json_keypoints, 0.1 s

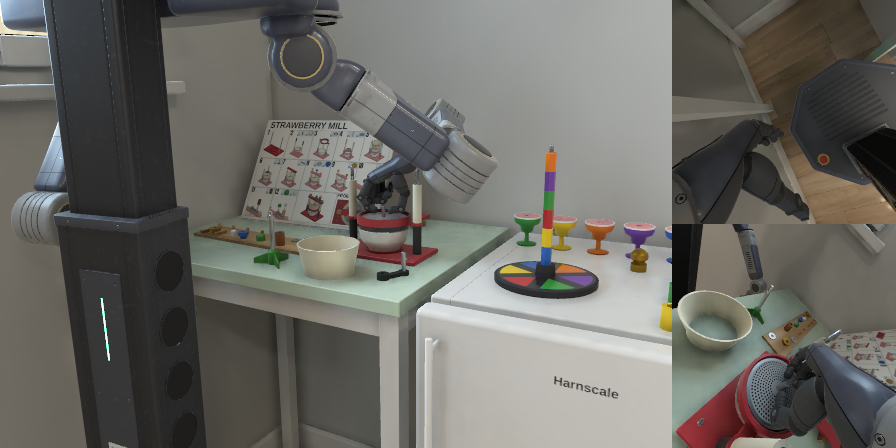R 416 -209 936, 0 6 -100, -13 99 6, 10, tips 18 29 106, 18 65 108, 6 43 74, -10 40 64, -22 40 57. L 87 194 578, -67 -6 -74, -74 -6 67, 96, tips 15 12 123, 21 -106 124, 4 -106 125, -13 -107 122, -28 -104 102. Base. Camera -786 -679 1218, 88 43 -23, 43 -90 -3
{"right": {"points": [415.9, -216.1, 1055.6, 417.4, -224.1, 934.9, 413.6, -194.2, 936.6], "thumb": [18.0, 29.1, 106.2], "index": [17.8, 65.3, 108.1], "middle": [6.3, 43.2, 73.7], "ring": [-9.9, 40.3, 64.2], "little": [-21.9, 40.1, 57.2]}, "left": {"points": [166.9, 200.7, 667.3, 44.0, 190.1, 616.9, 129.9, 197.5, 539.3], "thumb": [15.0, 12.0, 123.1], "index": [21.1, -105.6, 124.2], "middle": [4.0, -106.2, 125.3], "ring": [-12.6, -106.9, 121.5], "little": [-28.2, -104.4, 102.2]}, "base": [0.0, 0.0, 0.000]}

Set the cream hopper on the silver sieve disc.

{"right": {"points": [416.1, -216.4, 1065.8, 417.7, -224.3, 945.2, 413.8, -194.6, 946.9], "thumb": [18.0, 29.2, 106.1], "middle": [6.3, 43.2, 74.2], "ring": [-9.9, 40.4, 65.6], "little": [-21.8, 40.2, 57.3]}, "left": {"points": [166.9, 200.7, 667.3, 44.0, 190.1, 617.0, 129.9, 197.4, 539.3]}}
